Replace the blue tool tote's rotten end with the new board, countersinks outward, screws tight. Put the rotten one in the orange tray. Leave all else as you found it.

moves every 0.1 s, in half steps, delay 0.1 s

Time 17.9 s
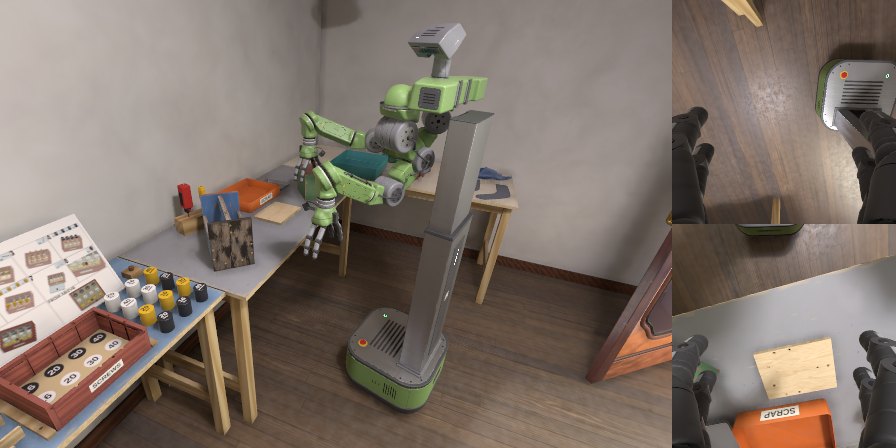C528 R472643638500600500444500417126t518426647i518574647m482574647r482426647e548596633 L497656502500600500556500583126t518574647i518426647m482426647r482574647e554621546

R504498501 L502498501
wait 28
B500500501
B502500509
B505500522
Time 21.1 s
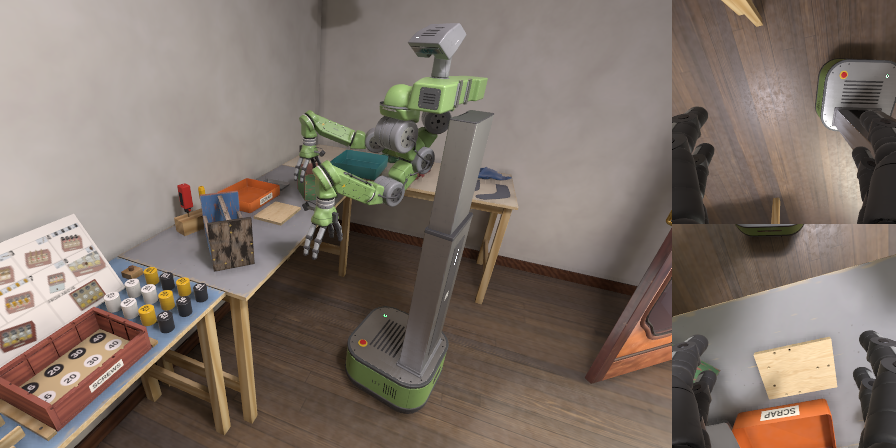C528 R472643638500600500444500417126t518426647i518574647m482574647r482426647e548596633 L496656502500600500556500583126t518574647i518426647m482426647r482574647e554621546

B509500538
B512500551
B514501562
L502500501 B516501569
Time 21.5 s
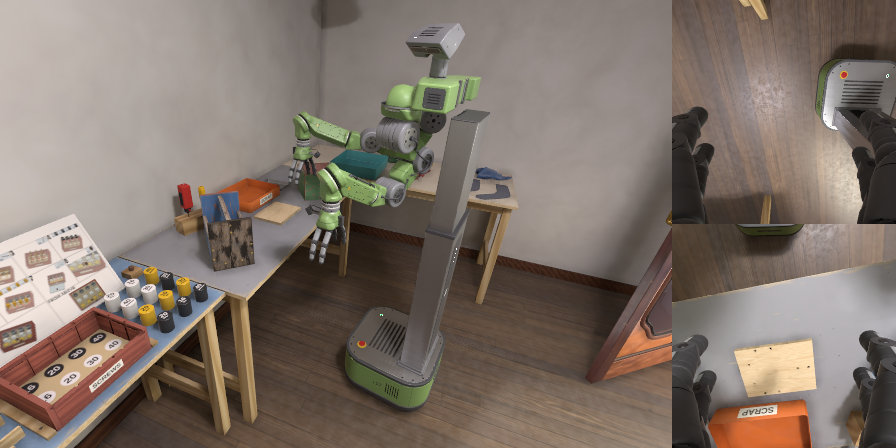C528 R464643627500600500453500412126t518426647i518574647m482574647r482426647e540596629 L502656494500600500547500588126t518574647i518426647m482426647r482574647e554621543

R503498499 B517501574
B517501575
B517501574
B516501568
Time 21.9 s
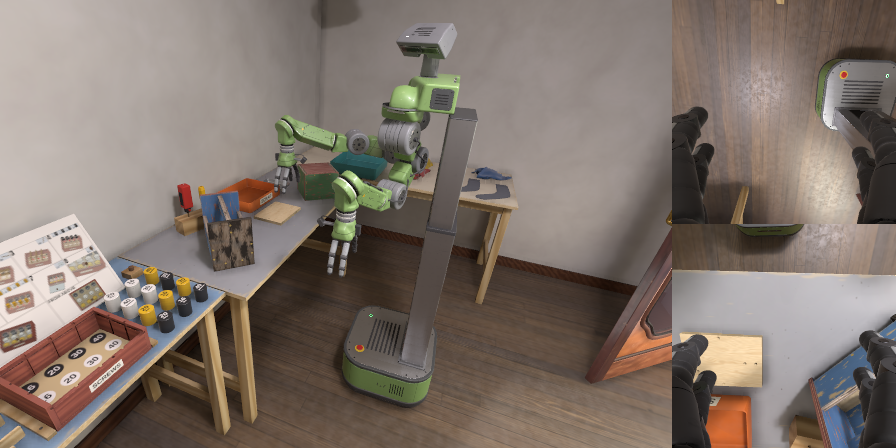C528 R450643601500600500472500404126t518426647i518574647m482574647r482426647e524596619 L515656479500600500528500596126t518574647i518426647m482426647r482574647e556621538

B514501559
B511501547
B507500534
B504500519
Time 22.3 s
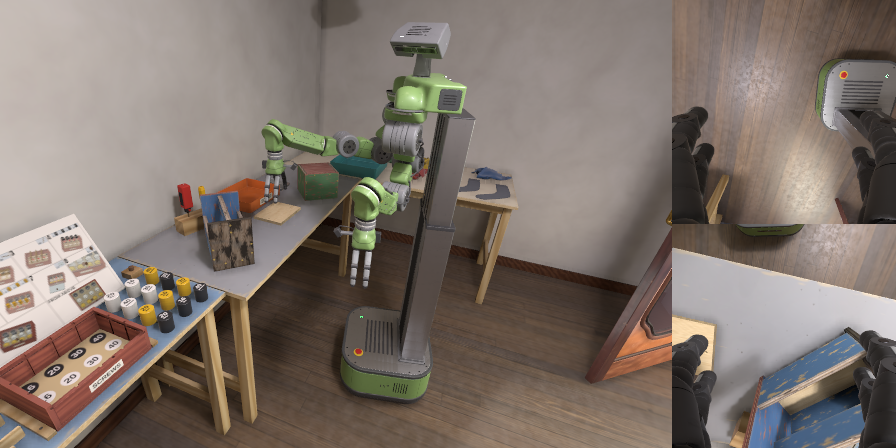C528 R443643577500600500489500401126t518426647i518574647m482574647r482426647e512596608 L528657468500600500511500599126t518574647i518426647m482426647r482574647e558621534

hold
hold
hold
hold
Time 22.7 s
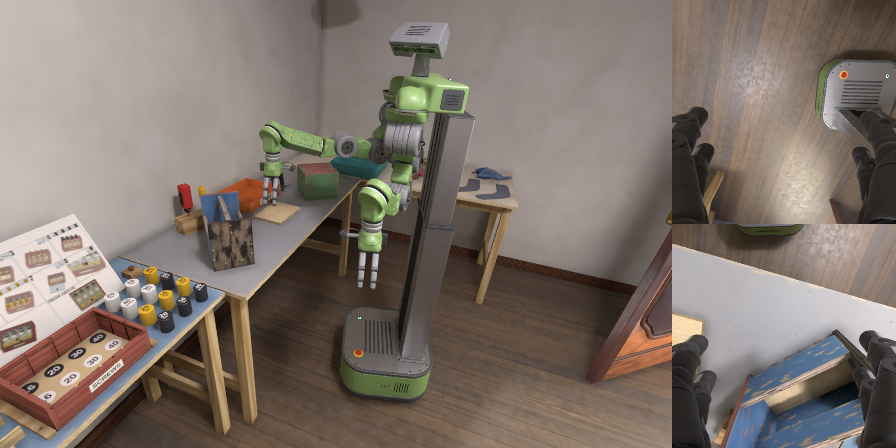C528 R442643573500600500493500400126t518426647i518574647m482574647r482426647e511596606 L531656467500600500507500600126t518574647i518426647m482426647r482574647e559621533

hold
hold
hold
hold
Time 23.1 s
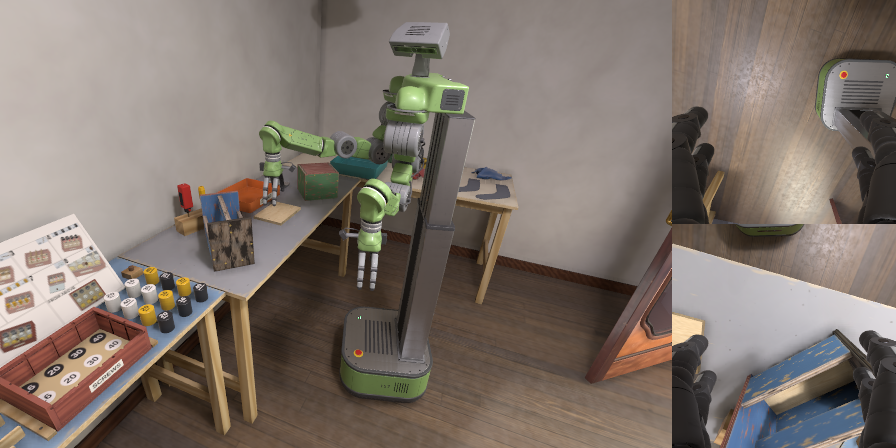C528 R442643573500600500493500400126t518426647i518574647m482574647r482426647e510596606 L531656467500600500507500600126t518574647i518426647m482426647r482574647e559621533

hold
hold
R502500505
R501508522500492500500
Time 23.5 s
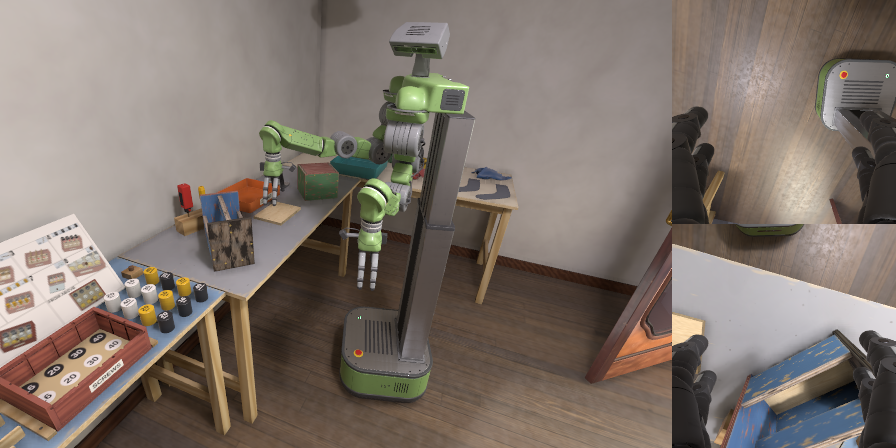C528 R442643573500600500493500400126t518426647i518574647m482574647r482426647e510596606 L531656467500600500507500600126t518574647i518426647m482426647r482574647e559621533

R499516544500484500500
R498526571500474500500
R497534592500466500500
R496540602500462500500
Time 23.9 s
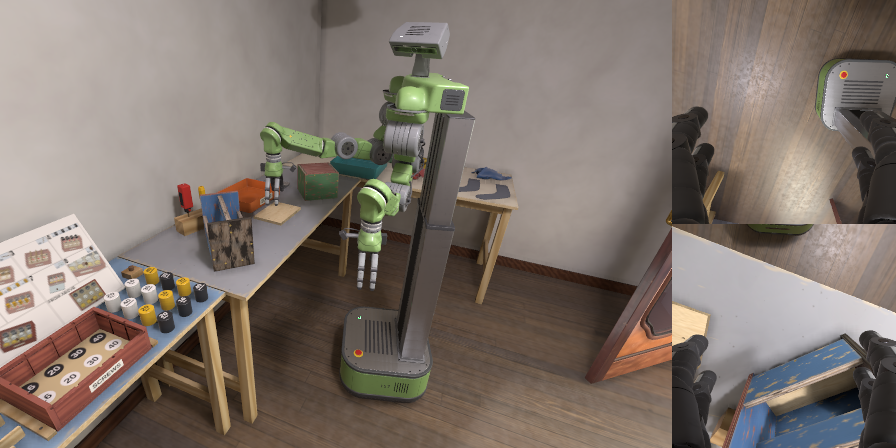C528 R442647581500600500503500400126t518426647i518574647m482574647r482426647e512598610 L531656467500600500507500600126t518574647i518426647m482426647r482574647e559621533

R496540602500462500500
R495540600500462500500
R495542600500462500500
R496540601502462501500e507512541
